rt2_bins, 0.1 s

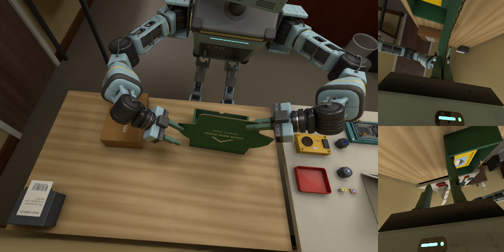R 656 -145 174, -2 77 -63, -100 -1 3, 45. L 624 82 264, -2 -86 -50, 100 0 -3, 2. Base. Camera 954 -96 805, -48 -3 -88, -15 99 5

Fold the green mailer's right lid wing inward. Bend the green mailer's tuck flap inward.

0 124 128 128 128 128 128 151 128 128 128 128 128 128 255 128 128 128
